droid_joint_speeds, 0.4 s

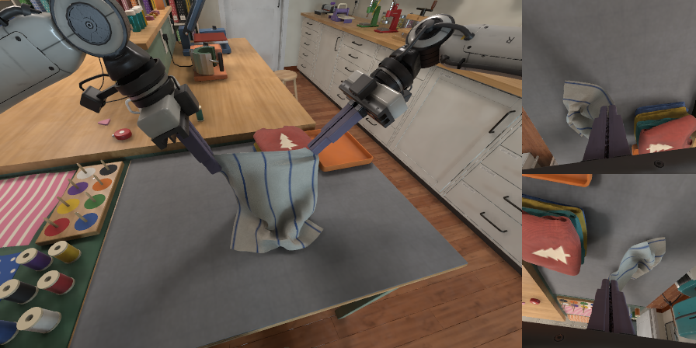R joints 111 41 -112 76 -32 76 100, 504 -125 984, -17 65 -74, -97 -26 0, 2. L joints 90 42 -70 107 100 -89 -9, 448 99 978, 9 -34 -94, 97 25 0, 2. Torso joints 287. Base. Head 0 46. Camera 151 0 1258, 70 0 -72, 0 -100 0

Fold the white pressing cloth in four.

[-0.03, -0.04, 0.01, -0.06, 0.00, 0.01, -0.03, 1.00, -0.02, -0.01, -0.01, -0.04, -0.02, 0.01, -0.04, 1.00, 0.000, 0.000, 0.000, 0.000, 0.00, 0.00]
